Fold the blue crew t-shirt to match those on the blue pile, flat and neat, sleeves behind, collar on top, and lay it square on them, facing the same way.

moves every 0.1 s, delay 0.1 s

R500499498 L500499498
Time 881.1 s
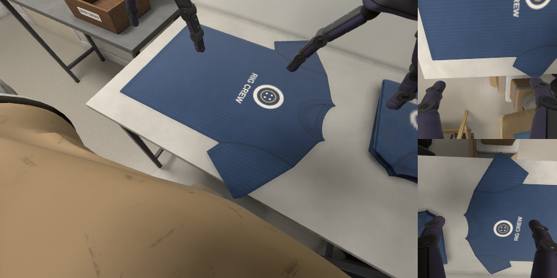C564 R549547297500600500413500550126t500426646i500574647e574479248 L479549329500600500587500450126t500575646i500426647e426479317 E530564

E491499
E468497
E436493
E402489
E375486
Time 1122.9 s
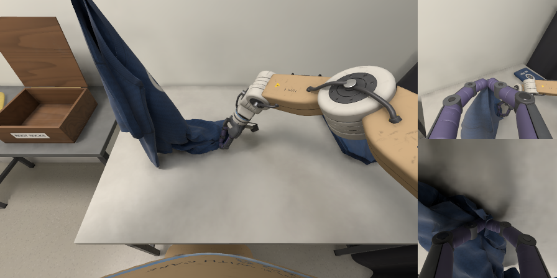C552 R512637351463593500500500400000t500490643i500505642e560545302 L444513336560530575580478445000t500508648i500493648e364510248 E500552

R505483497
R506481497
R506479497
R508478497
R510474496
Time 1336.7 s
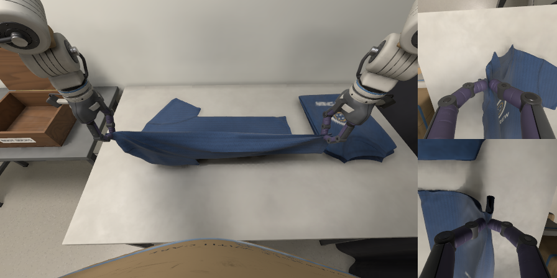C555 R585600324500600501501501400001t500491644i500508643e615512283 L428600326500600500499500600001t500511644i500493643e392511290 E500554

R500515481 L499515481
R500515482 L500515482
R500515482 L500515481
R501516481 L500516481
R500515481 L500515481
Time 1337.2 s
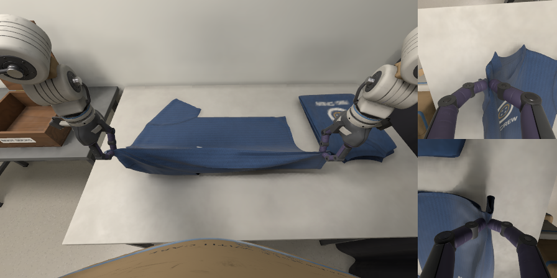C555 R585610314500600500501500400001t500491644i500508643e620517281 L428610316500600500499500600001t500511644i500493643e388516289 E500554

R500515481e503506498 L500515482e498508501
R500515484 L499515485e499507501
R500515487 L499516486
R500514487 L500515487
R500514486e504513499 L500513487
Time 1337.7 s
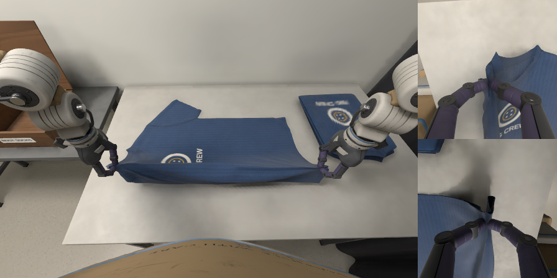C555 R585619306500600500501500400001t500491644i500508643e623521279 L428619308500600500499500600001t500511644i500493643e386520289 E500554

R500513485e506517497 L500512485
R500511484 L500512484
R500511483 L500512483
R500511484 L500511484
R500511485 L499511485
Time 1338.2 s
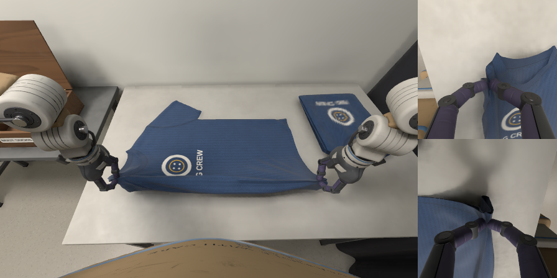C555 R585626298500600500501500400001t500491644i500508643e626528278 L428626300500600500499500600001t500511644i500493643e385525289 E500554

R500511485 L500511485
R500511485 L500510485e496517499
R499510486e504514496 L500510485
R499509486 L499510486
R500509486 L500510486
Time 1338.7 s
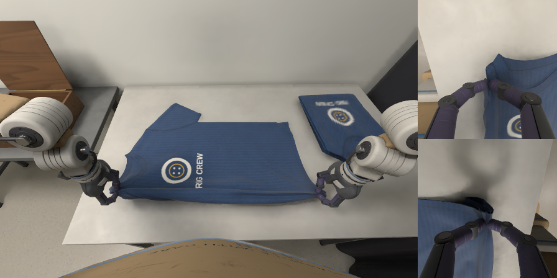C555 R585632292500600500501500400001t500491644i500508643e627533276 L428632294500600500499500600001t500511644i500493643e383533289 E500554

R500509486 L500509486
R500510486 L500509487
R500509487 L499509487
R500508488 L500508488
R500507489 L500508489
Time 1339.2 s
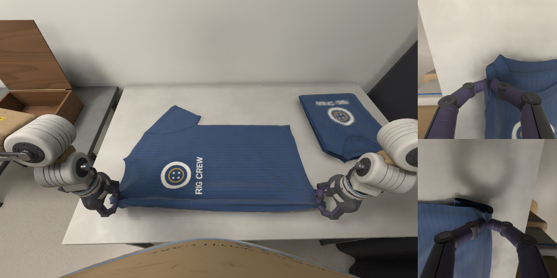C555 R585637284500600500501500400001t500491644i500508643e629538274 L428637287500600500499500600001t500511644i500493643e383538288 E500554

R500507490 L500507490
R499506491e502510496 L500506491e498511497
R499505492e502511495 L500506492e498512496
R500505492 L500506492e499510497
R500505493 L500505493
